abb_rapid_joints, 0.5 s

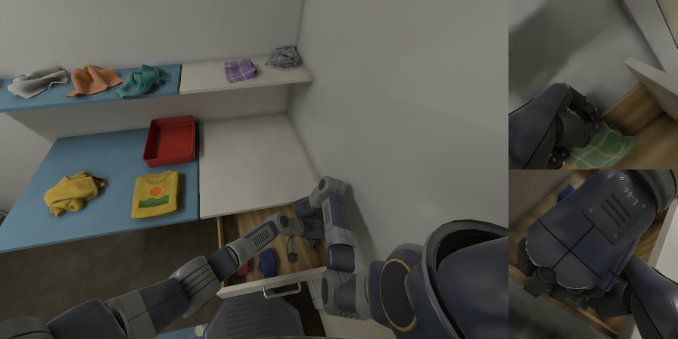R joints 24 11 -5 74 16 -86 -112, 405 -303 715, 9 -37 -92, 0 93 -37, 0, tips 17 38 125, 22 52 126, 6 46 124, -13 47 121, -28 49 110. L joints -46 34 -19 31 75 -32 -87, 318 -304 715, 4 -30 -95, 11 95 -29, 0, tips 17 -47 121, 21 -59 126, 4 -55 125, -13 -50 121, -27 -51 110. Torso joints 636. Base. Head -10 52. Camera 107 -23 1491, 61 -10 -79, -17 -98 -1
T_ROB_R: MoveAbsJ [23.9,11.5,-5.4,73.7,16.4,-86.1,-112.5], vmax, fine, tool0;
T_ROB_R: g_MoveTo 0.0;
T_ROB_R: Set_thumb [17.2,38.5,124.7];
T_ROB_R: Set_index [21.8,51.8,126.1];
T_ROB_R: Set_middle [5.6,45.6,124.3];
T_ROB_R: Set_ring [-12.8,47.3,121.2];
T_ROB_R: Set_little [-27.7,48.5,109.6];
T_ROB_L: MoveAbsJ [-46.2,33.6,-19.3,31.5,75.5,-31.5,-87.3], vmax, fine, tool0;
T_ROB_L: g_MoveTo 0.0;
T_ROB_L: Set_thumb [17.0,-46.8,121.4];
T_ROB_L: Set_index [21.0,-59.2,126.4];
T_ROB_L: Set_middle [4.3,-54.6,124.8];
T_ROB_L: Set_ring [-13.0,-49.7,121.3];
T_ROB_L: Set_little [-27.4,-51.2,109.6];
Set_torso [635.6];
Set_base [0.0,0.0,0.0];
Set_head [-10.0,51.9];

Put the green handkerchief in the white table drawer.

T_ROB_R: MoveAbsJ [21.3,10.6,-6.6,70.2,17.3,-80.9,-110.1], vmax, fine, tool0;
T_ROB_R: Set_thumb [20.7,80.5,100.5];
T_ROB_R: Set_index [18.1,24.4,112.0];
T_ROB_R: Set_middle [4.8,36.6,119.3];
T_ROB_R: Set_ring [-12.7,47.2,121.1];
T_ROB_L: MoveAbsJ [-44.7,31.1,-17.6,30.6,78.0,-32.3,-93.6], vmax, fine, tool0;
T_ROB_L: Set_thumb [20.7,-76.9,102.7];
T_ROB_L: Set_index [19.4,-33.3,114.6];
T_ROB_L: Set_middle [4.5,-44.7,119.8];
T_ROB_L: Set_ring [-13.0,-50.2,121.6];
T_ROB_L: Set_little [-27.2,-52.0,109.6];
Set_base [-0.1,0.0,0.0];
